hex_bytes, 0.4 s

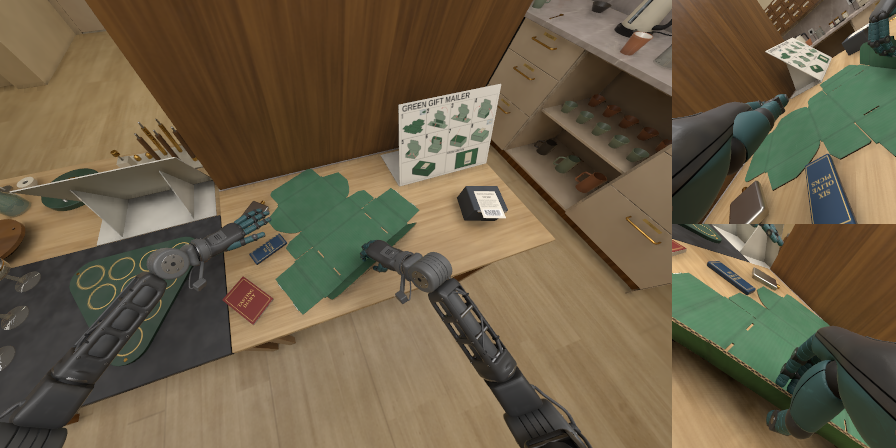R 111 677 249, -12 99 12, -68 -17 71, 28, tips 15 26 124, 21 69 125, 4 69 125, -12 69 121. L -266 641 303, 27 91 30, -63 41 -66, 30, tips 56 -103 76, 27 -143 97, 4 -153 102, -18 -145 97. Base. Head 0 60. Camera 1505, 0 87 50, 100 0 0

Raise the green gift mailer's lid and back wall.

80E82A803800800800B59800800800800800800800800800800800800800800800800800800B2B7FE7F47F17F180880280080E80E800800800800800800800800
